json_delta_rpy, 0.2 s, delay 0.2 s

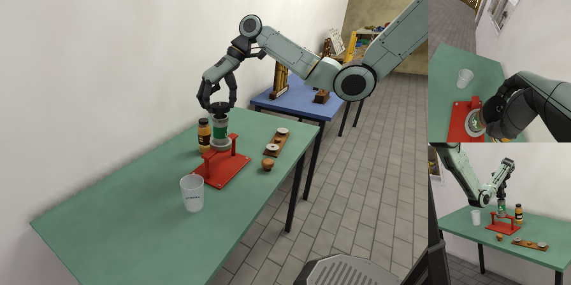R 625 233 1089, 0 0 -100, 46 89 0, 61, tips 20 11 149, 31 91 150, 8 92 150, -13 51 67. Camera 94 780 1401, 61 -60 -52, -71 -70 -3

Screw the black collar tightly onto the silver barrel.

{"arm": {"position": {"x": -0.1, "y": 0.0, "z": -13.6}, "grip": 0.40}}
